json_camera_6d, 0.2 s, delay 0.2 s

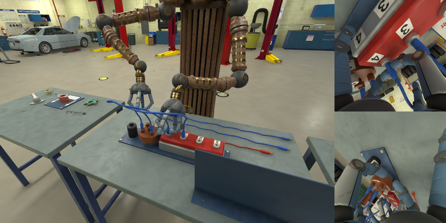R -170 -7 981, 1 100 -1, 100 -1 5, 26, tips 0 -23 163, 143 0 160, 0 23 163, -145 0 159. L 3 111 774, -22 97 -12, 92 17 -35, 9, tips 0 15 161, 116 0 176, -6 -14 159, -115 1 177. Base. Camera 592, -2 -86 -51
{"right": {"position": [-0.170, -0.007, 0.981], "rotation": [-0.046, 0.015, 0.999, 0.999, -0.012, 0.046], "gripper": 0.026, "thumb": [0.000, -0.023, 0.163], "index": [0.143, 0.000, 0.160], "middle": [0.000, 0.023, 0.163], "ring": [-0.145, 0.000, 0.159]}, "left": {"position": [0.003, 0.111, 0.774], "rotation": [0.317, 0.193, 0.928, 0.922, 0.167, -0.350], "gripper": 0.009, "thumb": [0.000, 0.015, 0.161], "index": [0.116, 0.000, 0.176], "middle": [-0.006, -0.014, 0.159], "ring": [-0.115, 0.001, 0.177]}, "base": [0.000, 0.000, 0.000]}

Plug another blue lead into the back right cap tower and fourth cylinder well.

{"right": {"position": [-0.170, -0.007, 0.980], "rotation": [-0.046, 0.015, 0.999, 0.999, -0.012, 0.046], "gripper": 0.026, "thumb": [0.000, -0.023, 0.163], "index": [0.147, 0.000, 0.156], "middle": [0.000, 0.023, 0.163], "ring": [-0.147, 0.000, 0.157]}, "left": {"position": [0.001, 0.110, 0.775], "rotation": [0.317, 0.182, 0.931, 0.922, 0.170, -0.348], "gripper": 0.000, "thumb": [0.000, -0.004, 0.145], "index": [0.116, 0.000, 0.176], "middle": [0.000, 0.013, 0.137], "ring": [-0.115, 0.000, 0.177]}, "base": [0.000, 0.000, 0.000]}
